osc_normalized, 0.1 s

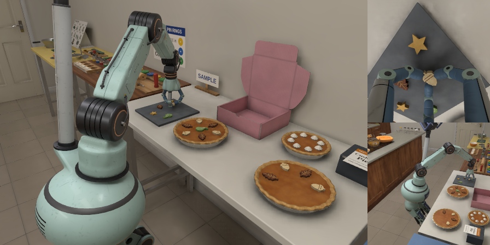R 462 344 23, 1 1 -100, 22 -97 0, 24, tips 0 -20 132, 18 10 132, -17 10 132. Base. Camera -281 -710 564, 55 71 -45, 79 -62 -1

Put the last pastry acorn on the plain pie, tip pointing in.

[0.002, 0.000, 0.000, 0.000, 0.000, 0.000, 0.72, 0.000, 0.000, 0.000, 0.000, 0.000, 0.000, 0.000, 0.000, 0.000, 0.000, 0.000, 0.000]
